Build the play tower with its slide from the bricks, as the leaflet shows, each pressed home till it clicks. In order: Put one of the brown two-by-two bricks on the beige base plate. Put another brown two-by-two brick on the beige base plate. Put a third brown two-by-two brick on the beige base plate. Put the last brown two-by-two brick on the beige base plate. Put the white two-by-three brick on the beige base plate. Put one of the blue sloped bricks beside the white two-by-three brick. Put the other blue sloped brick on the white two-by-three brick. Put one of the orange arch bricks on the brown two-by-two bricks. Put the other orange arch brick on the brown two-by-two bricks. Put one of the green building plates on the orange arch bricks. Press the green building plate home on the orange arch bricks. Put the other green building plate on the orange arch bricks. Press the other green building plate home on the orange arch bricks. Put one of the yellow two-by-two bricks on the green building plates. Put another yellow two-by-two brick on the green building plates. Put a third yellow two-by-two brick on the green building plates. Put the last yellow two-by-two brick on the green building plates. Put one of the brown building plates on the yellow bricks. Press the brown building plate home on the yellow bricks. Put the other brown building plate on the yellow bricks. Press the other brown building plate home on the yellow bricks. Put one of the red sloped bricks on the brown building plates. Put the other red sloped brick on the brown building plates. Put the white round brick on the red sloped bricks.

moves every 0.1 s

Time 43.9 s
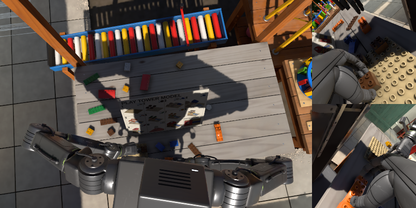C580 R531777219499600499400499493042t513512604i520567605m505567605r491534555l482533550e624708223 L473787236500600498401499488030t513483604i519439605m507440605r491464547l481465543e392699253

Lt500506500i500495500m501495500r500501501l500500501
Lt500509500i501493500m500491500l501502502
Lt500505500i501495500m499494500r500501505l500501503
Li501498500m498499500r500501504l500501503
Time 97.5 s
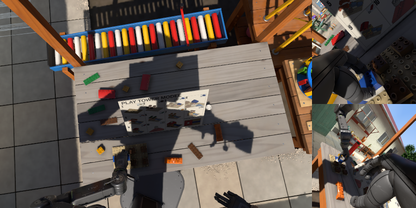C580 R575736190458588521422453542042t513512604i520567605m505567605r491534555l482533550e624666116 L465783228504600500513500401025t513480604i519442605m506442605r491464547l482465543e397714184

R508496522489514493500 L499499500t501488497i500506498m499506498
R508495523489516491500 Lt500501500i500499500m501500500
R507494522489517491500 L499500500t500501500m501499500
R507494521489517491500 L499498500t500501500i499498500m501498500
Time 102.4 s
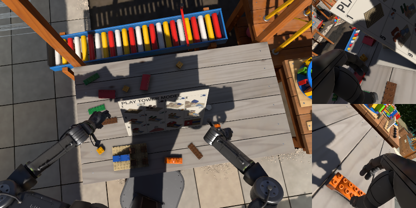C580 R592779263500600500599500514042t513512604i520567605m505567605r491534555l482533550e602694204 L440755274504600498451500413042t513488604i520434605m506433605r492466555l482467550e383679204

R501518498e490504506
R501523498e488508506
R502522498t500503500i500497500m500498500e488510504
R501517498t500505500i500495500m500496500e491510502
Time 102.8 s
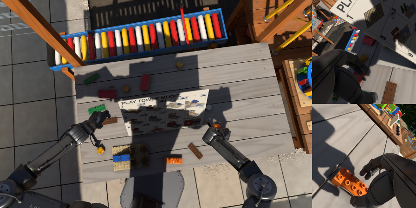C580 R593787262500600500599500514040t513513604i520565605m505566605r491534555l482533550e599696206 L440755274504600498451500413042t513488604i520434605m506433605r492466555l482467550e383679204

R501511498t500505500i500495500m500496500
R500505499500500500500t500504500i500495500m500496500
Rt500504500i500495500m500496500
Rt500504500i500495500m500496500
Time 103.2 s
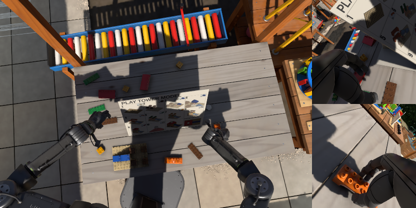C580 R593789262500600500599500514030t513518605i520560606m505561605r491534555l482533550e597698206 L440755274504600498451500413042t513488604i520434605m506433605r492466555l482467550e383679204

Rt500499500i500499500m500496501
Rm500498501
Rt500507499i499496499m500498499
Rt501516497i499492498m500496498r500500498l500500498
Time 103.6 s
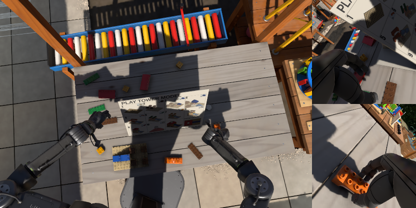C580 R593789262500600500599500514028t513518605i520558605m505559605r491534555l482533550e597698206 L440755274504600498451500413042t513488604i520434605m506433605r492466555l482467550e383679204

Rt502521495i499490498m500494497
R501500498t502519495m500493497r500500497
Ri499489497m500492497l501500498
Rr500500498
Rr500500498l501500498
hold
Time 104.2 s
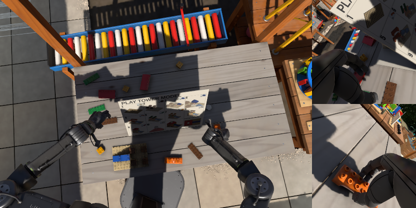C580 R593789262500600500599500514026t513519604i520558605m506559605r492534551l483533546e597698206 L440755274504600498451500413042t513488604i520434605m506433605r492466555l482467550e383679204

Rr500500498l500500498
R498495498500498501500
R492487496501494500500r500500498l500500498
R482483494502489501500
R469484492502483501500
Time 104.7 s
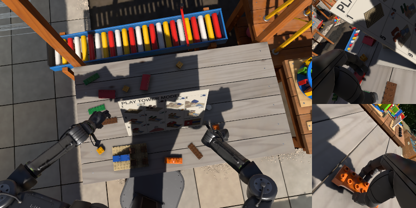C580 R590786261500600501598500520026t513519604i520558605m506559605r492533549l482533544e600696205 L440755274504600498451500413042t513488604i520434605m506433605r492466555l482467550e383679204

R460488490501479502500
R454491489501477502500r500501499l500501499e500492504
R451492489500477503500e497493506
R448492488500477503500e493495508
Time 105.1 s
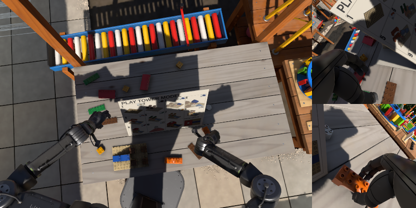C580 R574782258497600502589501546026t513519604i520558605m506559605r492534548l482534543e601693206 L440755274504600498451500413042t513488604i520434605m506433605r492466555l482467550e383679204

R445492488500477503500e490497509
R444492487500477503500e487498511
R442492487499477503500r500501499l500501500e484499512
R441492487499477503500e481500513
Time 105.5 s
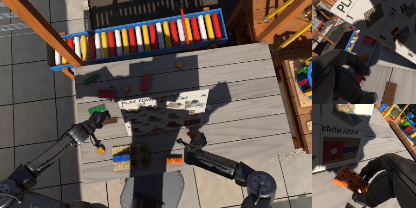C580 R554779254494600500572504569026t513519604i520558605m506559605r492534548l482534543e597692210 L440755274504600498451500413042t513488604i520434605m506433605r492466555l482467550e383679204

R439492486499477503500e478500514
R438492486499477502500e474501515
R438492486499477502500e471501515
R439492487499477501500e468501515
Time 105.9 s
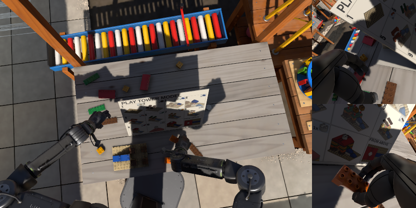C580 R532776249492600497550507587026t513519604i520558605m506559605r492535547l482535543e587693215 L440755274504600498451500413042t513488604i520434605m506433605r492466555l482467550e383679204

R439492487500477501500e465500515
R439493487500477500500e464502513
R440493487501477499500e467512506
R441494488502477498500e470526497
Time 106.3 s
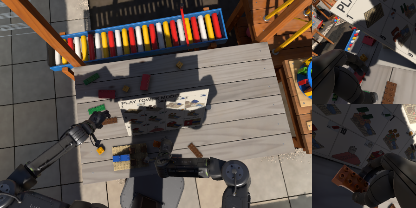C580 R510774244494600494523507597026t513519604i520558605m506559605r492535547l482535543e575694219 L440755274504600498451500413042t513488604i520434605m506433605r492466555l482467550e383679204

R442495488504477498500t503518495r499501500e472533491
R443496488504478498500e471536487
R448499489504481498500e471535485
R455504492504484498500e472533483
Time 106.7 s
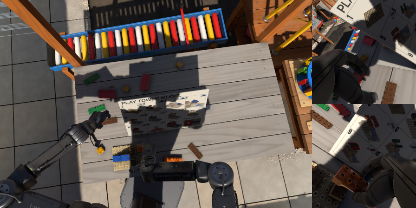C580 R489773240498600497496503600026t513519604i520558605m506559605r491536547l482535543e564706215 L440755274504600498451500413042t513488604i520434605m506433605r492466555l482467550e383679204

R468511494503489499500e478530482
R483517497e487528480
R495518498e495522483
hold
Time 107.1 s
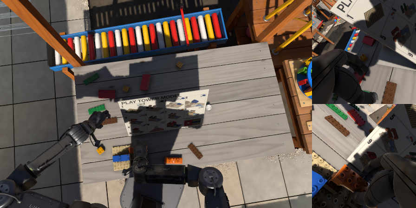C580 R481778239500600499486501599026t514519604i520558605m506559605r491536547l482535543e558715209 L440755274504600498451500413042t513488604i520434605m506433605r492466555l482467550e383679204

hold
hold
R501500499
hold
R500501498
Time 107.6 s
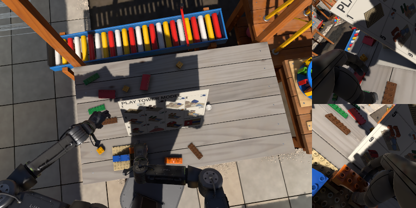C580 R481779239499600500486500599026t514519604i520558605m506559605r491536547l482535543e559717208 L440755274504600498451500413042t513488604i520434605m506433605r492466555l482467550e383679204

R498502497500501502500e498507494
R497504496500502502500e498510491
R498504497e498511490
R500503498e499509491
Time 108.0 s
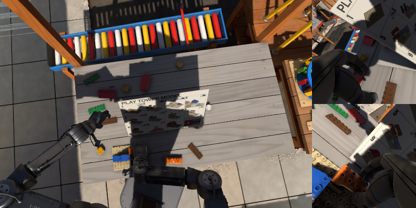C580 R480780238498600499488500599026t514519604i520558605m506559605r491536547l482535543e558719206 L440755274504600498451500413042t513488604i520434605m506433605r492466555l482467550e383679204

R500503499e499508492
R501503499e499508492
R500504499e499508491
R501503499e499506493
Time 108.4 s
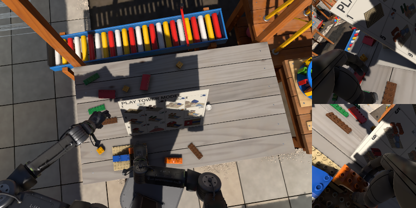C580 R480782239498600499488500599026t514519604i520558605m506559605r491536547l482535543e558722203 L440755274504600498451500413042t513488604i520434605m506433605r492466555l482467550e383679204

hold
hold
hold
R501504499t503530489i498484495m499487495
R501506499499500500500t505542478i497477491m499481491e498506493
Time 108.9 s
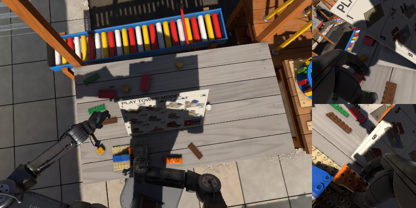C580 R480782239498600500488500599026t513519604i520558605m506558604r491536547l482535543e558723202 L440755274504600498451500413042t513488604i520434605m506433605r492466555l482467550e383678204

R501508499t505543477i497476491m499480491e498509490
R501509499e498509490
Re498506493
hold
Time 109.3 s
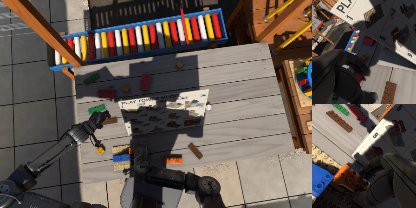C580 R480783239497600499488501599025t514520604i523557605m507558604r491536547l482535543e558726199 L440755274504600498451500413042t513488604i520434605m506433605r492466555l482467550e383678204

hold
hold
R500503499t506543476
R500500499t504535485i495482494m498485494e500504495
R500499499t501513497i498494499m499495499e500506493
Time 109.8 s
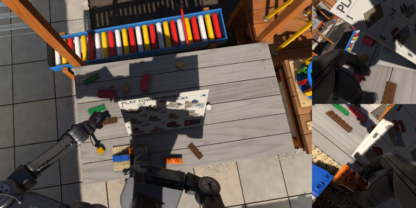C580 R480783239497600499489501599025t514520604i522557605m507558604r491536547l482535543e557726198 L440755274504600498451500413042t513488604i520434605m506433605r492466555l482467550e383678204

Rt500499500i501500500m500501500e500506492
Rt500499500i502501500
Rt500499500i501502500m501501500
Rt500499500i500502500m500502500
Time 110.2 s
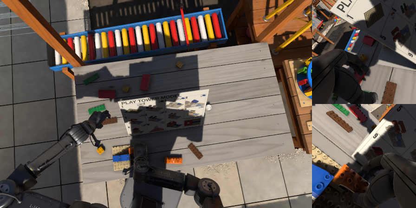C580 R480783239498600499488501599030t514517605i523559605m507560604r491536547l482535543e557728196 L440755274504600498451500413042t513488604i520434605m506433605r492466555l482467550e383679204

Rt500494499i500505499m500506500r500499501l500500501
Rt499492500i498507500m499510501r500499504l500500502
Rt499495500m499507501r500499503l500499503
Rt499499500i498503500m499502500r500499506l500499503
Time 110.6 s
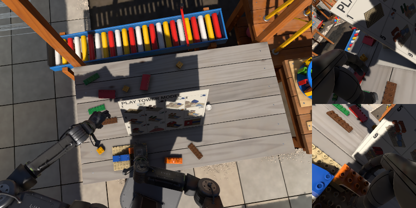C580 R480783239498600499488501599044t513510604i522566605m507568605r491535550l481535545e557728196 L440755274504600498451500413042t513488604i520434605m506433605r492466555l482467550e383679204

Rm499498500
Ri499500500e499502497
R501497499t500501500r500500502l501499503e499505493
R502487498e500508489
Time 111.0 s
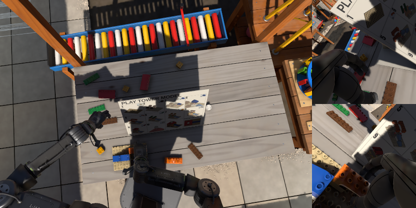C580 R480783239498600498488501599043t512511604i520567605m506566605r491534555l482534547e557728195 L440755274504600498451500413042t513488604i520434605m506433605r492466555l482467550e383679204

R506478497e503511484
R520480492501502500500e514512479
R537488488501503500500l500500501e528512475
R551497483501505499500e536514464
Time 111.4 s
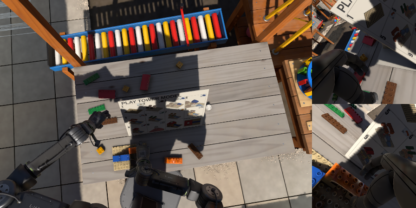C580 R486776237497600499490501599042t513512604i520567605m506566605r491534556l482533550e562732188 L440755274504600498451500413042t513488604i520434605m506433605r492466555l482467550e383679204

R557501481500505499500e540513458
R559503480500505498500
R559503481501505498500
R555503482501505498500
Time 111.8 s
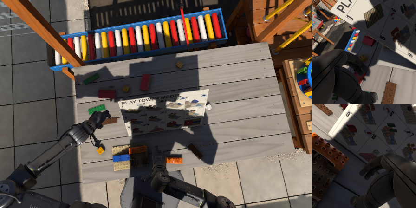C580 R506777231498600500496500600042t513512604i520567605m506566605r491534556l482533550e578735175 L440755274504600498451500413042t513488604i520434605m506433605r492466555l482467550e383678204

R551503483500505499500
R544502485500504499500e535490479
R538502487500504499500e530489483
R530504490e523491487
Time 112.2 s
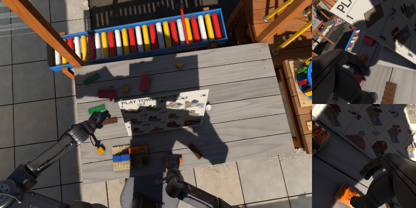C580 R523778225499600500501500600042t513512604i520567605m506566605r491534556l482533550e591732167 L440755274504600498451500413042t513488604i520434605m506433605r492466555l482467550e383678204

R522505492500502499500
R513504495
hold
hold
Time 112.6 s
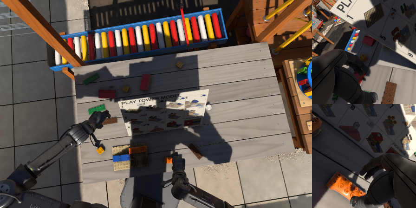C580 R529779224500600500503500600042t513512604i520567605m506566605r491534556l482533550e595731164 L440755274504600498451500413042t513488604i520434605m506433605r492466555l482467550e383678204

hold
R500508499
R500516499500500501500
R500521499
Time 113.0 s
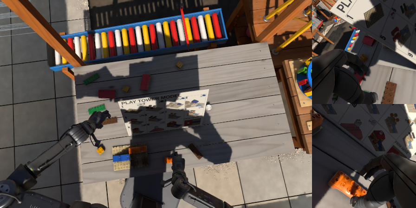C580 R529783224500600500503500600042t513512604i520567605m506566605r491534556l482533550e595731163 L440755274504600498451500413042t513488604i520434605m506433605r492466555l482467550e383678204

R501521499t500503500i500497500m500498500
R501516499t500505500i500495500m500495500
R501511499i500495500
R500505499t500504500i500495500m500495500
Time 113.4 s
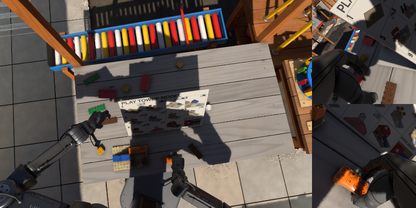C580 R529788224500600500503500600033t513516604i520562605m506562605r491534556l482533550e593732162 L440755274504600498451500413042t513488604i520434605m506433605r492466555l482467550e383678204

R500502499t500504500i500495500m500495500
Ri500495500m500495500
Rt500499500i500497500m499500500
Rt500506499i499497499m499498499r500500499l500500499
R500498499t501514497i499495498m500495498r500500497l500500498
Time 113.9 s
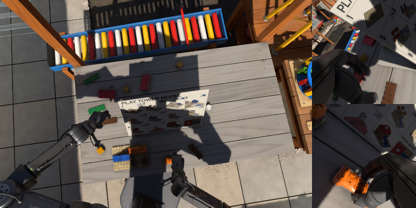C580 R529789224500600500503500600028t512517604i520558605m505559605r491534555l482533550e593732162 L440755274504600498451500413042t513488604i520434605m506433605r492466555l482467550e383678204

R498488498t502519495i499493498m500492497l501500498
R492478498500499500500i499492498l501501498e500499507
R478476498500498500500i499491498m500491497r500500498l501501498e489503512
R461480498500496500500r500500498e476509517
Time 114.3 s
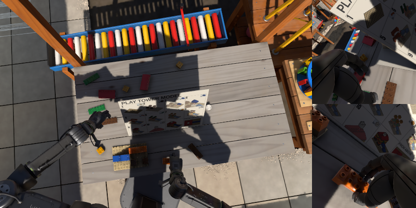C580 R524782224500600500501500600026t513519604i520558605m506559605r491534552l482534547e592732164 L440755274504600498451500413042t513488604i520434605m506433605r492466555l482467550e383678204

R448483497500495500500r500500498l500500498e461516513
R441484497501494500500e442525491
R440484496501494500500r500500498l500500498e428527473
R442485495500494500500e424521467
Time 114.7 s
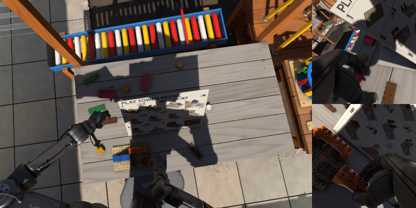C580 R503777223500600500494500600026t513519604i520558605m506558605r492534550l482534545e574740163 L440755274504600498451500413042t513488604i520434605m506433605r492466555l482467550e383679204

R445487496500494500500t501517496r500501498l500501498e430512476
R450489497500495500500e440505485
R460497498501496500500e454501488
R471506498501497500500r500501499e466499488
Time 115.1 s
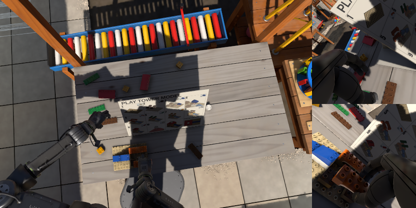C580 R486774222500600500488500599027t513519604i520558605m506558605r492535548l482535543e552743156 L440755274504600498451500413042t513488604i520434605m506433605r492466555l482467550e383678204

R484515498e481499490
R493518498
R499514498
R501507499 L501499499
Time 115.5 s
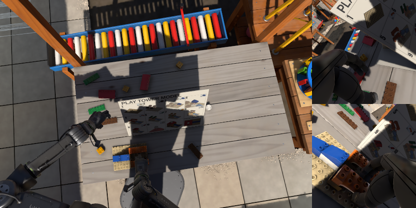C580 R483779221500600500487500599027t513519604i520558605m506558605r492535548l482535543e547743153 L440755274504600498451500413042t513488604i520434605m506433605r492466555l482467550e383678204

hold
hold
hold
R499500501499500500500e499500506
R497500503e499499511
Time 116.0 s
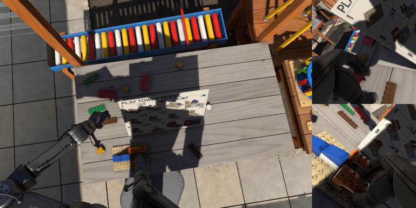C580 R483780222500600500487500599027t513519604i520558605m506558605r492535548l482535543e547743153 L440755274504600498451500413042t513488604i520434605m506433605r492466555l482467550e383678204

R497501503e501499513
R499501502e503499511
R500502500e503500507
R501503499
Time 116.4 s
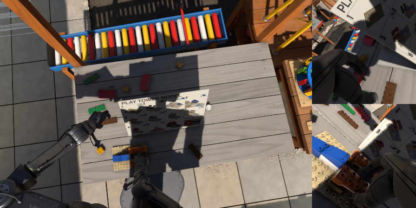C580 R482780223500600499487501599027t513519604i520558605m506558605r492535548l482535543e548742157 L440755274504600498451500413042t513488604i520434605m506433605r492466555l482467550e383678204

R501504499
R501504499
R500503499
hold
hold
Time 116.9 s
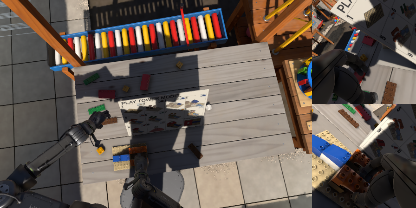C580 R482782223500600499487501599026t513519604i520558605m506558605r492535548l482535543e548742157 L440755274504600498451500413042t513488604i520434605m506433605r492466555l482467550e383678204

R501503499t502522494i499489498m499490497
R501506499t504535485i498482494m498483493
R501508499t506542479i497478492m499479491
R501509499t506542478r500501499
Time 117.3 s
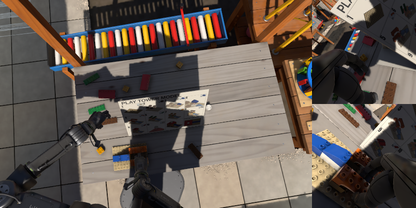C580 R482783223500600500487500599025t513520604i519557605m507557604r492535548l482535543e548742157 L440755274504600498451500413042t513488604i520434605m506433605r492466555l482467550e383678204

Rt506543477i497477491m499478490
R501506499
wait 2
Li500499500m500501500
Lt500505501i498493501m499508497
Lt500513501i496485501m499524482
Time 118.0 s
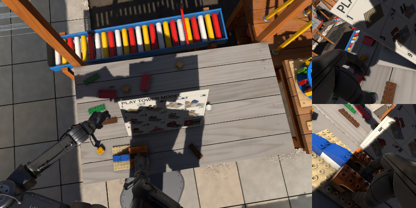C580 R482783223500600500487500599025t513520604i519557605m509557604r492536547l482535543e548742157 L440755274504600498451500413043t513489605i520431606m505436604r492466555l482467550e383678204

Lt500519499i495481499m499528466
Lt500517498i494485498m500519464
Li498492498m500507478
Li498498499m501502493
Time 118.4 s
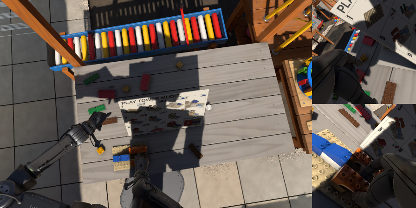C580 R482783223500600500487500599025t513520604i519557605m509557604r492536547l482535543e548742157 L440754274504600498451500413059t513509604i514412604m505463566r492466555l482467550e383678204

Lm500500496
Rt507543477i499478492m495477490
R501504499 L497504503500497501500t500491500i499504501e501505500
R501501499 L491512509500490501500t500487496i499509498e502513499
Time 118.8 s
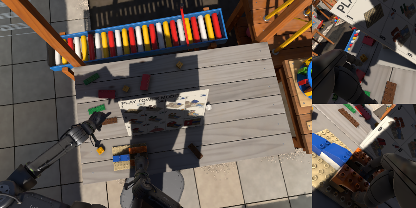C580 R482783223500600500487500599025t514519604i522557605m510557604r492536547l482535543e548742157 L440755274503600498452500412058t513508604i513412604m505463562r492466555l482467550e383679204

R500499498t502525492i497489497m495488495 L486519514500484501500t500485490i500515491e504520500
Rt498500500i498500500m499500500 L483523517500480501500t500487488i500514487
Rt498499500i499501500m500501500 L482524517501479501500i500510489
Rt499499500i499501500 L482524517501478502500t500493498i501506500r500500499l500500499
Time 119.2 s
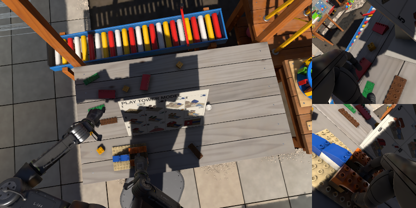C580 R482783223500600499487501599029t513517605i521558605m509559605r492536547l482535543e548743157 L434763280503600498472499404031t513490592i513431593m505463562r492466555l482467550e385686205

R501493498t500499499i499502499m501501499 L483523517501478502500t500501499i500500499r500500501l501500500
R502481498t500498499i499502499m500502499 L483523517501479501500t500499500i500501499r500500501
R511475492t500492500i499509500m499509500r500498502l500500501e502501489 L483524517501479501500t501489498i502512494m501500498r500500499l500500499
R525479482500501500500t500494501i499507501m498507501r500497503l501498503e506501467 L483525517501479501500t500502500i500499499m501500500r500500499l500501500
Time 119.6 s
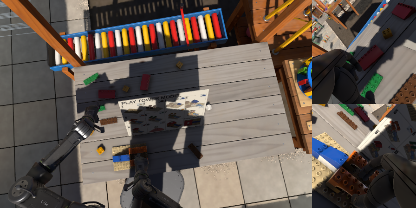C580 R483778222500600499487501599035t513514604i520562605m509562604r492536547l482535543e549743156 L427772286502600499498499400024t513487592i513436591m505463562r492466556l482467550e390699204

R539487472500502500500t500497501r500499505l500498504e510500446 L483524516500479502500t500497498i500503499l500501500
R548492466500502500500m498501500r500500504l500499502e518496439 L483523516500479502500t500504499i499494501m500500501r500500501l500500501
R552494464500502499500t500501500m498500500r500500503l500500501e528493444 L485521514500481502500
R553495463500503499500m498500500l501500501e528488443 L488520511500485501500
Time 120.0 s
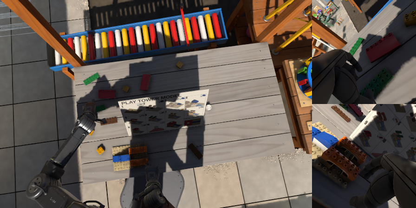C580 R498774212499600499489501599043t513511605i519567606m507567605r492534552l482533547e555742137 L421780293500600499524499403025t513487591i513434591m506463562r492466556l482467550e397711205

R551495464t500501500r500500502e522483441 L492515507500490501500
R549495466500502499500l500500501e524480447
R544497469500502499500r500500502l500500501 L498502500
R538500473l500500501
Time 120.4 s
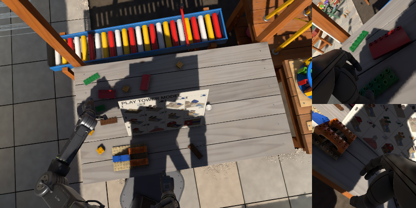C580 R516772200500600499492501600042t513512605i519567606m505567605r492534554l482533548e565735118 L419784294500600499532499405027t513488591i513433591m505463562r492466556l482467550e401715206

R528502481l500500501
R516501489l500500502
R506500496
hold
